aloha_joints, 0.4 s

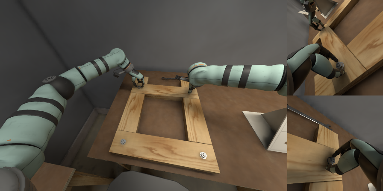R joints 104 50 -97 92 88 -88 128, 616 -164 52, 0 0 -100, 87 -50 0, 14, tips 13 21 104, 13 59 105, 6 36 58. L joints 82 49 -62 65 138 -83 -36, 609 147 55, 0 -1 -100, -6 100 -1, 14, tips 14 -21 105, 13 -58 106, 5 -36 57. Torso joints 200. Base. Camera 173 17 460, 66 15 -74, 19 -98 -4
[1.432, 0.853, -1.083, 1.135, 2.411, -1.443, -0.636, 0.18, 0.014, -0.021, 0.105, 0.013, -0.058, 0.106, 0.005, -0.036, 0.057, 1.814, 0.876, -1.695, 1.612, 1.544, -1.539, 2.239, 0.18, 0.013, 0.021, 0.104, 0.013, 0.059, 0.105, 0.006, 0.036, 0.058, 0.200, 0.000, 0.000, 0.000]

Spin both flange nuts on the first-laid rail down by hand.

[1.424, 0.885, -1.098, 1.199, 2.350, -1.351, -0.553, 0.18, 0.013, -0.020, 0.105, 0.013, -0.058, 0.105, 0.005, -0.037, 0.062, 1.802, 0.904, -1.687, 1.635, 1.496, -1.467, 2.133, 0.18, 0.013, 0.020, 0.104, 0.013, 0.058, 0.105, 0.005, 0.036, 0.062, 0.201, 0.000, 0.000, 0.000]
